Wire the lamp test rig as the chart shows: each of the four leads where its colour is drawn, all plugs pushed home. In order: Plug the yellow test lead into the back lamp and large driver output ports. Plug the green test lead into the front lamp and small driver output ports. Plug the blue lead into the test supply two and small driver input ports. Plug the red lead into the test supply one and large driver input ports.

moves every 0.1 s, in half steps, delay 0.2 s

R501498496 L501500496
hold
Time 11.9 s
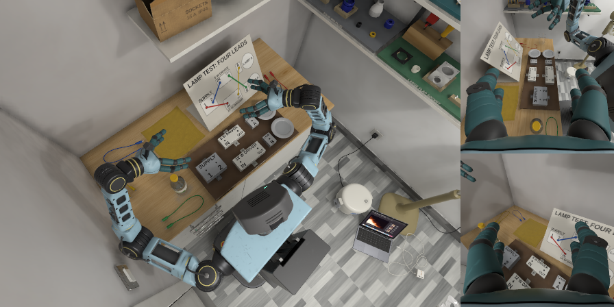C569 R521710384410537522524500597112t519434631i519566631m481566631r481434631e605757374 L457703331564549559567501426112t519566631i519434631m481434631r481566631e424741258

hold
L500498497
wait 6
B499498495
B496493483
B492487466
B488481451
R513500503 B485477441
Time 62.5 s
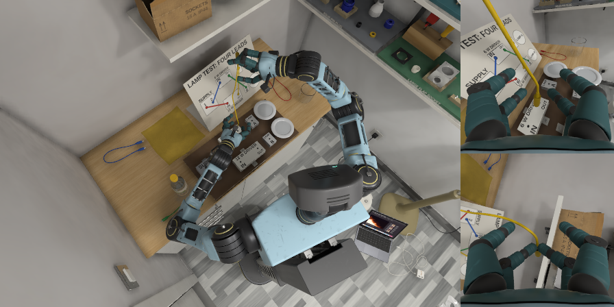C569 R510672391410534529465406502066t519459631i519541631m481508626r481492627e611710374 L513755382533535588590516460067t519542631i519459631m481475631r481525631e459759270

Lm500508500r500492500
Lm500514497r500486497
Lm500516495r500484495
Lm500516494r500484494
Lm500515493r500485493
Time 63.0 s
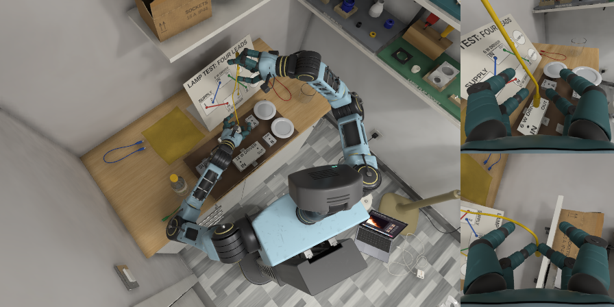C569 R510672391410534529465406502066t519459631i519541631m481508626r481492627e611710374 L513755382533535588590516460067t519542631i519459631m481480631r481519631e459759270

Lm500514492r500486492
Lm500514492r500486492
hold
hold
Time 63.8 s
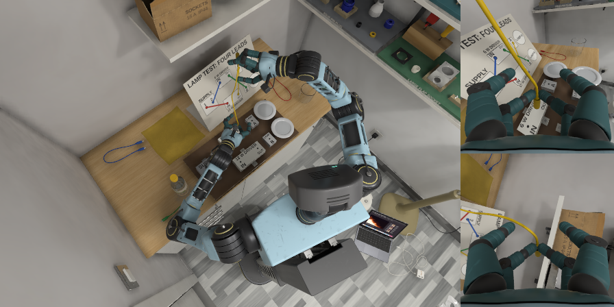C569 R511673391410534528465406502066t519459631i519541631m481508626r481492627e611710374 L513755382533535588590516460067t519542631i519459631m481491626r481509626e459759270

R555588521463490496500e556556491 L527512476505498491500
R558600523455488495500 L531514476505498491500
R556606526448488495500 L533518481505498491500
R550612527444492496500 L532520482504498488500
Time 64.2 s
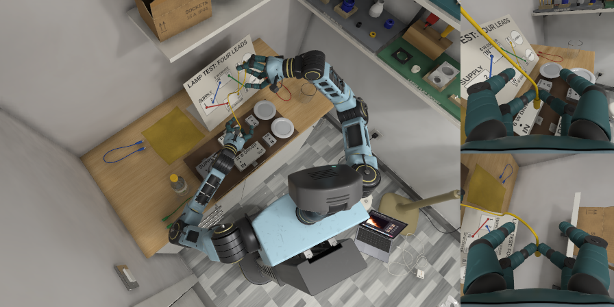C569 R519686394410540517462409517066t519459631i519541631m481508626r481492627e619717373 L517757378534532589591512461067t519542631i519459631m481491626r481509626e461762267

R543614526440496498500 L532520485504498488500
R537616527438498502500 L532522485505500491500
R534618527436504503500 L534524486505500491500
R530618526436508503500 L533524488505498491500e528520484
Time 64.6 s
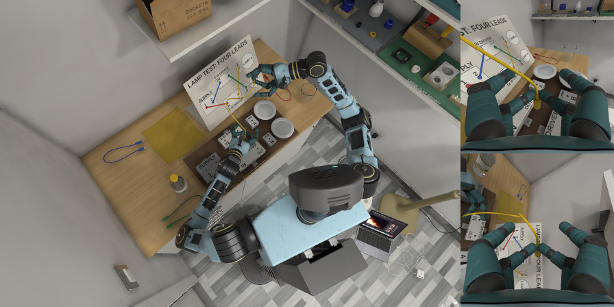C569 R528706398410544497460420545066t519459631i519541631m481508626r481492627e627729370 L522761376534528590592507462067t519542631i519459631m481491626r481509626e467766262

R526620526436514503500 L532526489503498490500e531520484
R521620525438518502500 L530528488503498492500
R517622524440524501500 L529528490503498492500
R512622520443528501500e519542467 L529528492503498492500
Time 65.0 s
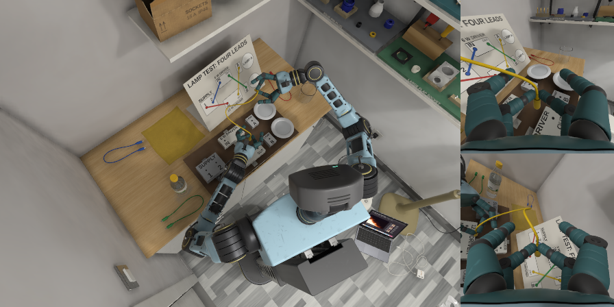C569 R533728403408537486465444575066t519459631i519541631m481508626r481492627e632740364 L528765374535523591593502463067t519542631i519459631m481491626r481509626e472770259

R508622519446530501500 L528528494503500492500
R504622518448532497500 L527530496503500492500
R497622513454532497500 L524532496503500492500
R491622511460532496500 L522534497502498494500
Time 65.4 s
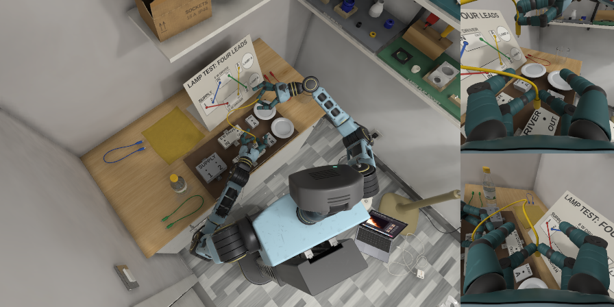C569 R535750408406532489480474595066t519459631i519541631m481508626r481492627e635748358 L534770373536520591593499464067t519542631i519459631m481491626r481509626e479773256

R485616506470526496500 L518534499
R480604502480520497500 L516530500501500498500
R481580498490512497500 L510524500501500498500
R485552496 L506516499
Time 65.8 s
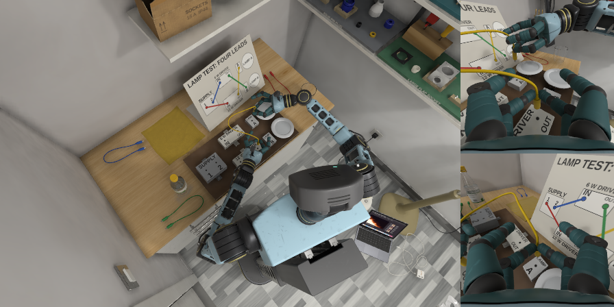C569 R533771410405532498497499600066t519459631i519541631m481508626r481492627e634755352 L538777373535518592593496465067t519542631i519459631m481491626r481509626e485775254

R491526495 L501508498
hold
hold
hold
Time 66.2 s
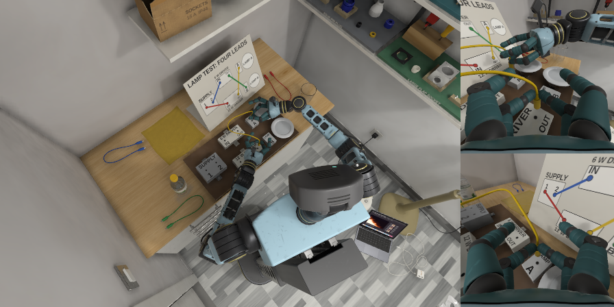C569 R531781410405532500501502600066t519459631i519541631m481508626r481492627e631759350 L539780373536517592593496465067t519542631i519459631m481491626r481509626e487776253

hold
hold
R498496499
L497498498
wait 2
L500500497
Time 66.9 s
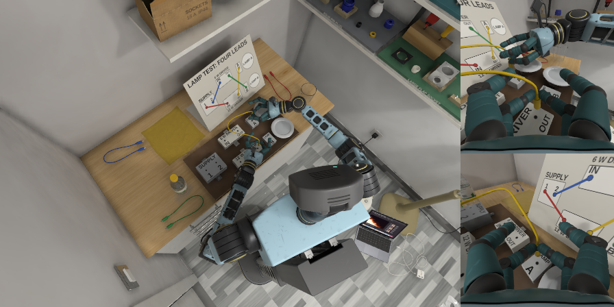C569 R531781410405533501501502600066t519459631i519541631m481508626r481492627e630759350 L539780373536517592593496465067t519542631i519459631m481491626r481509626e487776253

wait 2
R507514495501500496500 L497514488507500501500
R511528493501500493500 L495528478512500502500
R511528493 L496528479512500502500
R505516494 L499516489
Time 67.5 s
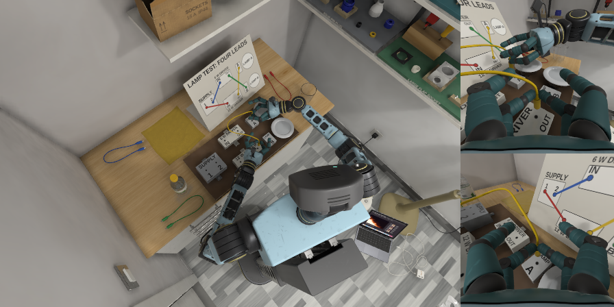C569 R531781410406533501501501600066t519459631i519541631m481508626r481492627e631759350 L538780373536516592593496465067t519542631i519459631m481491626r481509626e487776253

R500508497 L501508498
R497506498 L500508503
R497508498 L500510503
R495508496 L502508501
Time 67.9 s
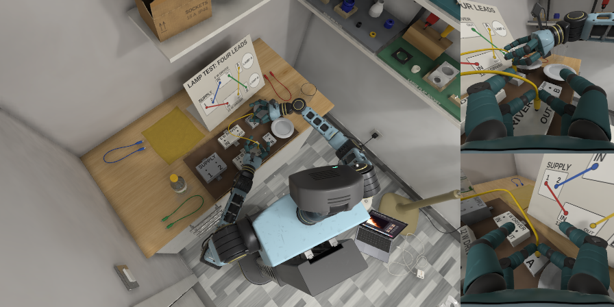C569 R532785410407535501501501600066t519459631i519541631m481508626r481492627e631759349 L538784371536512593593499464067t519542631i519459631m481491626r481509626e489776249

R495508496 L503508502
R497508498 L503510502
R498508499 L502512501
R498510499 L498512499
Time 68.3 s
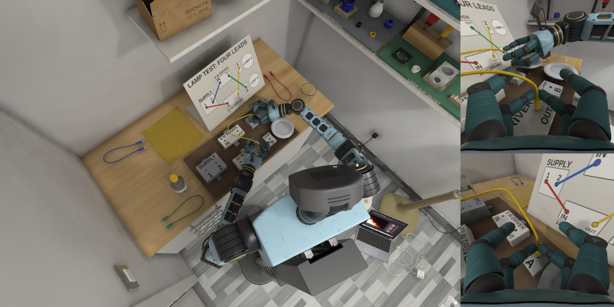C569 R532787410407535501501501600066t519459631i519541631m481508626r481492627e630760349 L538786372536512593593499464067t519542631i519459631m481491626r481509626e490776250

R500512500 L497514498
R500514500 L497516498
hold
hold
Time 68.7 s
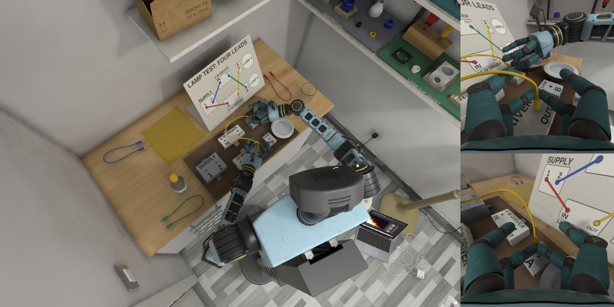C569 R531789410407535501501501600066t519459631i519541631m481505625r481494625e629760349 L538787372536511593593499464067t519542631i519459631m481491626r481509626e490776250

hold
hold
L498500499500500500500
hold
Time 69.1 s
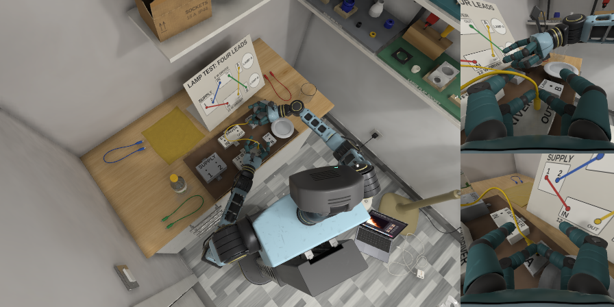C569 R532790410406535501501501600066t519459631i519541631m481505625r481494625e628760349 L538787372536511593593499464067t519542631i519459631m481491626r481509626e490776250

hold
hold
hold
hold
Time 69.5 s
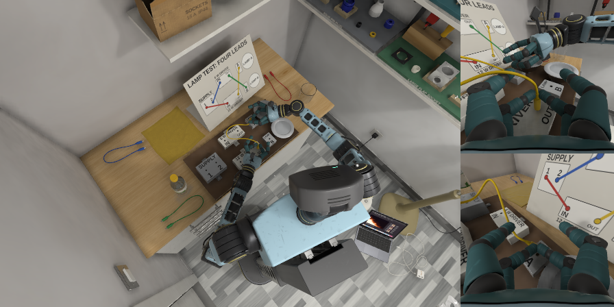C569 R531790410407536501501501600066t519459631i519541631m481505625r481494625e629760349 L538787372536511593593499464067t519542631i519459631m481491626r481509626e490776250

hold
hold
R502494497t500503500i500497500m500533506r500468506 L501500498
R507488498r500467506 L501498498
R517480498 L500494497
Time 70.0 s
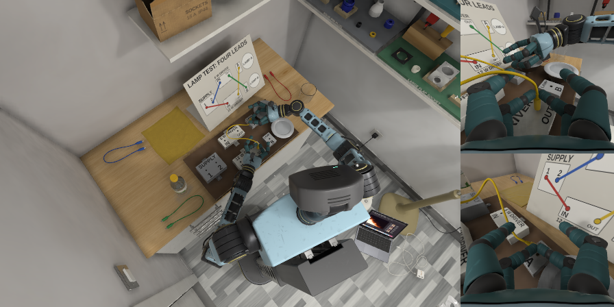C569 R532790410407536501501501600066t519459631i519541631m481506625r481494625e629760349 L538787372536511593593499464067t519542631i519459631m481491626r481509626e490776250

R527474498r500485501 L500490497
R538468497 L500486497
R544468496m500502500 L501484498
R547468496 L500482497
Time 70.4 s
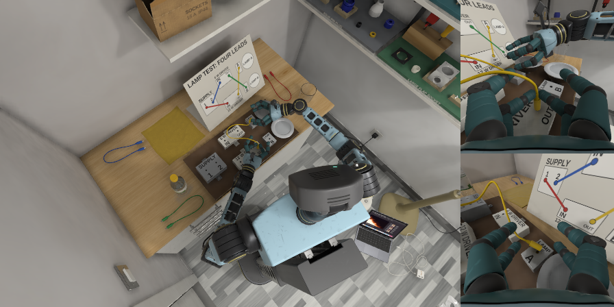C569 R535786410407536501502501600061t519461631i519539631m481537631r481463631e632759348 L538786372536511593593498464067t519542631i519459631m481491626r481508626e490776250

R548468497 L500484497
R548470497 L498484499
R547472499 L498484499
R545474498 L500486497
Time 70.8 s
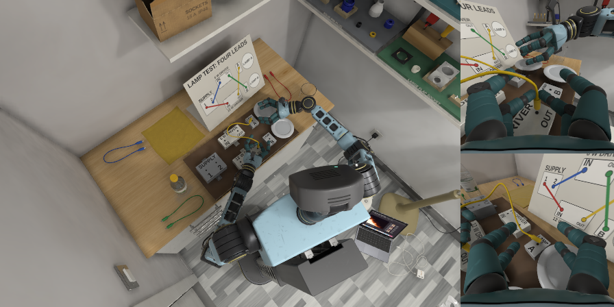C569 R544781410407536501502501600061t519461631i519538631m481538631r481462631e639757347 L538783372536511593593499464067t519542631i519459631m481491626r481508626e489776250

R541476497 L500488497
R531480496 L500490497
R521488496 L500492497
R510492497
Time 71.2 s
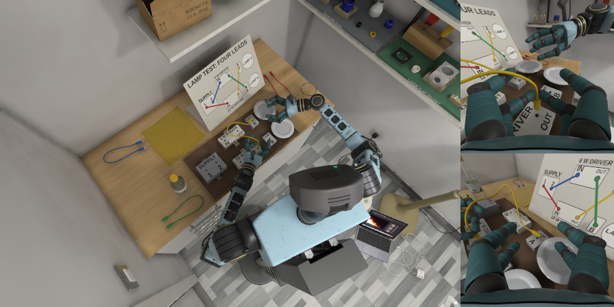C569 R552776410407536501502501600061t519461631i519538631m481538631r481462631e645755346 L538781372536511593593499464067t519542631i519459631m481491626r481508626e489776250

hold
R500498497
hold
hold
R504496495 L500488497502500501500
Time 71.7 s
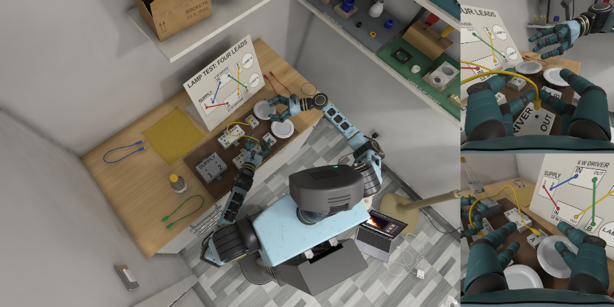C569 R554775410407536501501501600061t519461631i519538631m481538631r481462631e647754345 L538780372536511593593499464067t519542631i519459631m481491626r481508626e489776251

R507492491500502500500 L500474497502502504500
R513484480502506501500 L500448497503502510500
R514476470500508503500 L501424496504504514500
R511474457500510503500 L501404496506504518500
R503474448500510503500 L500394497507506521500e454486548
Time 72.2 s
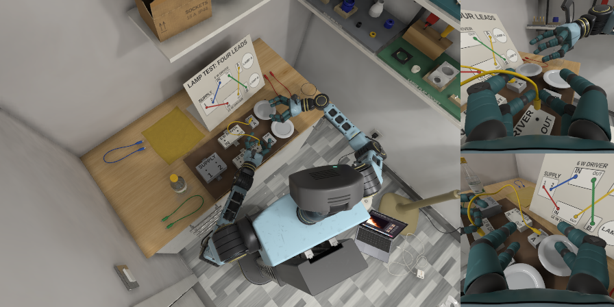C569 R555774409406535502503501600061t519461631i519538631m481538631r481462631e649753344 L538776372536511593593501464067t519542631i519459631m481491626r481508626e487776251

R495476445502510504500e544478471 L498390499507506526500
R488478444502510504500 L497390500508508529500
R482480445500510503500 L496390502511508532500
R479482445500510503500 L494390501511510534500
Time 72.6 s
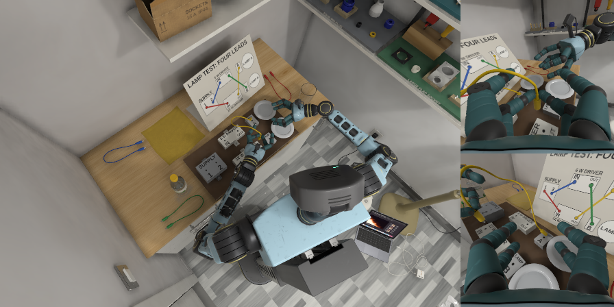C569 R556769401406534509510501600061t519461631i519538631m481538631r481462631e657750338 L539758372537513592591514461067t519542631i519459631m481491626r481508626e481774259

R477482446500510503500 L492390501511510537500
R475484447502510504500 L489390501512512540500e441436591
R475486452502508504500 L486390504512512543500e441422591
R475490457500508503500 L483392505514512547500
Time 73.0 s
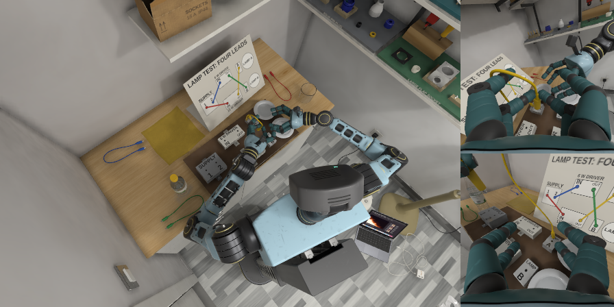C569 R553766392407532515516500599061t519461631i519538631m481538631r481462631e663745335 L538739373539515591583535458066t519542631i519459631m481491626r481508626e472768273

R477490464502506501500 L481392505514514550500
R481490469502506501500 L478392505515514552500
R483492474 L473392509515516555500
R483494476499504502500 L468394511516516556500
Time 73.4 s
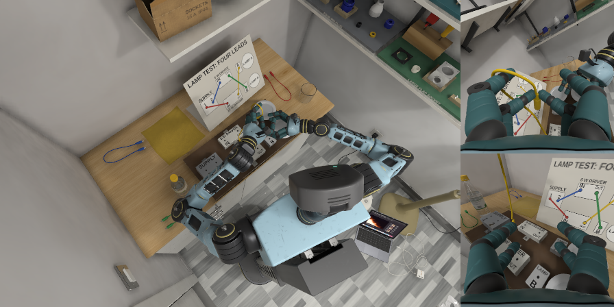C569 R548764385407531521522500598061t519461631i519538631m481538631r481462631e666741335 L535720374541519589566561456066t519542631i519459631m481491626r481508626e462753288

R482494478 L463396511518516558500
R480494477502504501500e488526493 L456398514517516559500
R477492477502504501500 L449402516517516559500
R475494477502506501500 L444408519517516559500
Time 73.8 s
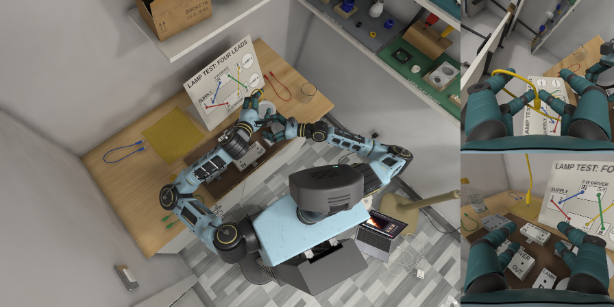C569 R545763381407530523525500597061t519461631i519538631m481538631r481462631e665742335 L530701377542526587536583458066t519542631i519459631m481491626r481508626e455734298

R472492478 L437412521518514555500
R466492478502506501500 L432418525516514551500
R460492483 L429428525512510540500
R456494488499504502500 L432440525509508527500
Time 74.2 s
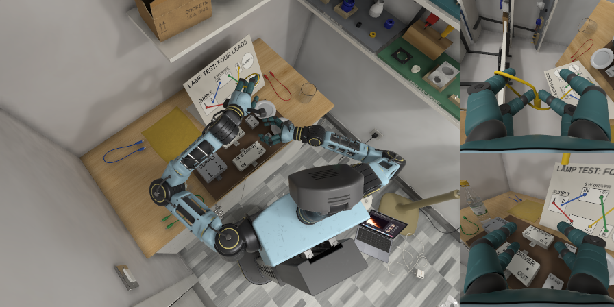C569 R541762377408529526527500596061t519461631i519538631m481538631r481462631e661750331 L520685381540532586500594466066t519542631i519459631m481491626r481508626e451717300

R464496494 L445456521506504515500
R475498496500502500500 L463472514
R488498498 L482486506
hold
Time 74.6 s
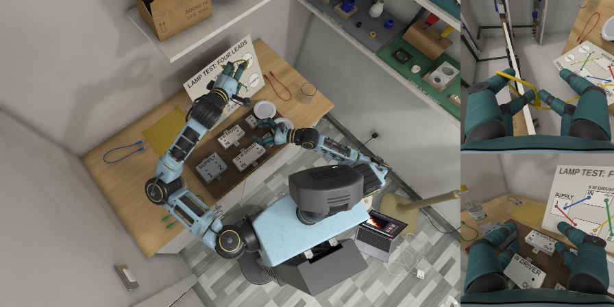C569 R534762376408529528530500595061t519461631i519538631m481538631r481462631e653760329 L508673386538534586479594472066t519542631i519459631m481491626r481508626e451709299

hold
hold
hold
hold
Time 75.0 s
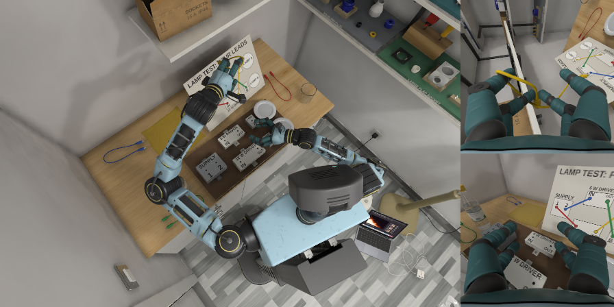C569 R532761376409529529530500595061t519461631i519538631m481538631r481462631e651761329 L506672387538534586478594472066t519542631i519459631m481491626r481509626e451708299

hold
hold
R502500497
hold
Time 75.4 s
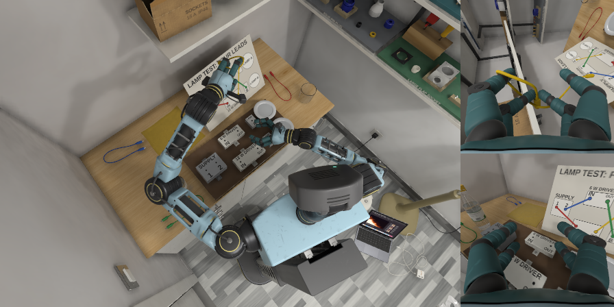C569 R532761376409529529530500595061t519461631i519538631m481538631r481462631e651761329 L506672387538534586478594472066t519542631i519459631m481491626r481509626e451708299

hold
hold
hold
Rt500497500i500503500m500495500r500504500
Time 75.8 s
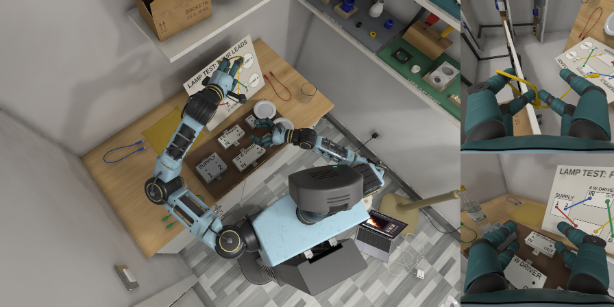C569 R532762376409529529530500595061t519461631i519538631m481538631r481462631e651761329 L506672387538534586478594472066t519542631i519459631m481491626r481509626e451708299

Rm500488500r500513500
Rm500488500
hold
hold
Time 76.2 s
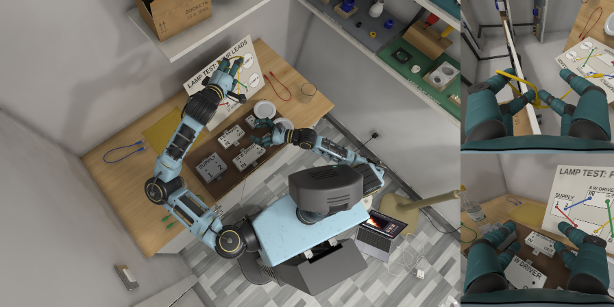C569 R532762376409529529530500595064t519460631i519540631m481534631r481466631e651761329 L506672387538534586478594472066t519542631i519459631m481491626r481509626e451708299

hold
hold
hold
hold
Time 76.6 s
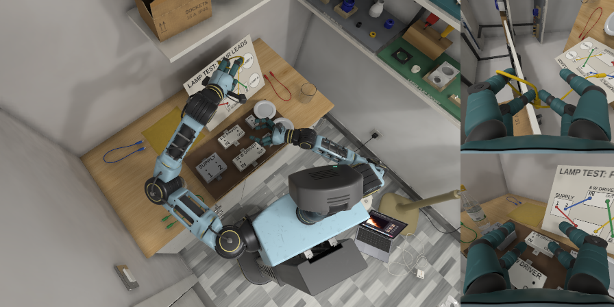C569 R532762376409529529530500595066t519459631i519541631m481526631r481474631e651761329 L506672387538534586478594472066t519542631i519459631m481491626r481509626e451708299

hold
hold
hold
hold
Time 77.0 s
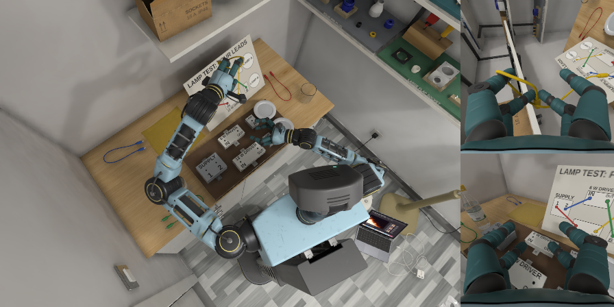C569 R532762376409529529530500595066t519459631i519541631m481526631r481475631e651761329 L506672387538534586478594472066t519542631i519459631m481491626r481509626e451708299

hold
hold
hold
hold
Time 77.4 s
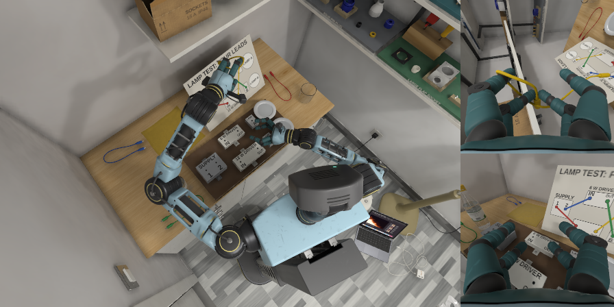C569 R532762376409529529530500595066t519459631i519541631m481526631r481475631e651761329 L506672387538534586478594472066t519542631i519459631m481491626r481509626e451708299

hold
hold
hold
hold
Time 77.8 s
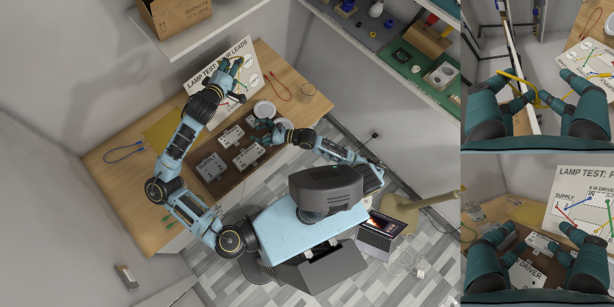C569 R532762376409529529530500595066t519459631i519541631m481526631r481475631e651761329 L506672387538534586478594472066t519542631i519459631m481491626r481509626e451708299

hold
hold
hold
hold
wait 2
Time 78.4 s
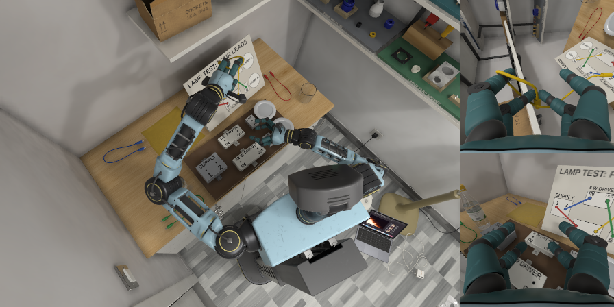C569 R532762376409529529530500595066t519459631i519541631m481526631r481475631e651761329 L506672387538534586478594472066t519542631i519459631m481491626r481509626e451708299

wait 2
R504492498499500502500
R507480501493500505500
R512460507484500513500
R514444511475500521500
R509444515468500528500
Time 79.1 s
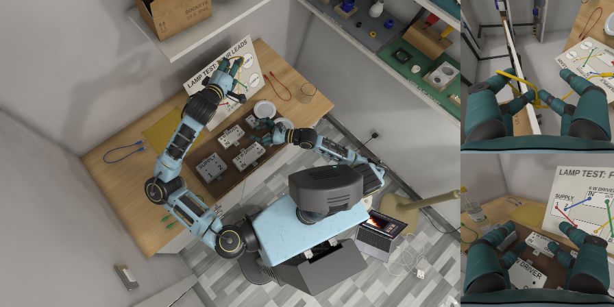C569 R533760376408528529530501595066t519459631i519541631m481526631r481475631e652760329 L506672387538534586478594472066t519542631i519459631m481491626r481509626e451708299

R500452516463500534500
R486466517461500536500
R475476519464500533500
R472486513475500521500
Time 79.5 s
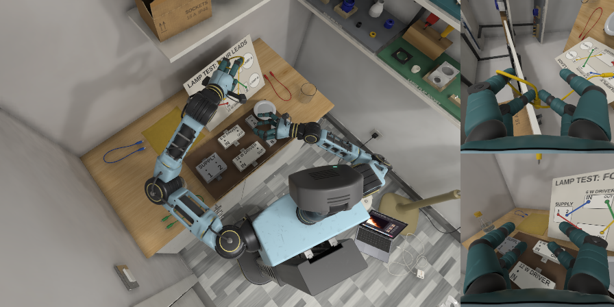C569 R534751378405518524528523593066t519459631i519541631m481526631r481475631e654758332 L506672387538534586478594472066t519542631i519459631m481491626r481509626e451708299

R472492506
R482496501
hold
R500500497
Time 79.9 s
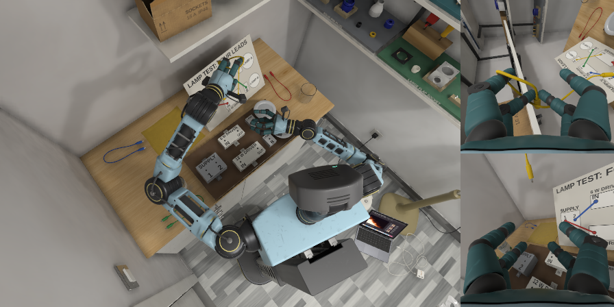C569 R530748381403508522523542588066t519459631i519541631m481526631r481475631e649761333 L506672387538534586478594472066t519542631i519459631m481491626r481509626e451708299

hold
hold
R502500497 L502498497497496495500
R505502497503500500500 L505498494492494484500
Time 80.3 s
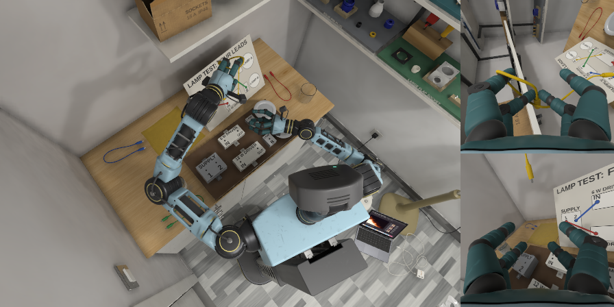C569 R529748381403508522523543587066t519459631i519541631m481526631r481475631e648761333 L506672387538534586478594472066t519542631i519459631m481491626r481509626e451708299

R509506492504500498500 L512498489485488470500
R514508488505500497500 L520498485479482455500
R516512487507500495500 L523498480472478445500
R516512487508500493500 L525498479469476440500e507498508
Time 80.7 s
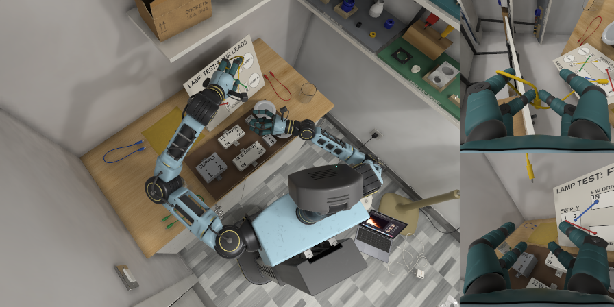C569 R530749381403508522523541588066t519459631i519541631m481526631r481475631e649761333 L507672386538535586491594466066t519542631i519459631m481491626r481509626e451708300

R514514486509500492500 L523500480467474438500
R514516486510500490500 L523502480467472435500
R513518487513500490500 L523502480467472435500
R513518487514500488500 L521502481467470435500
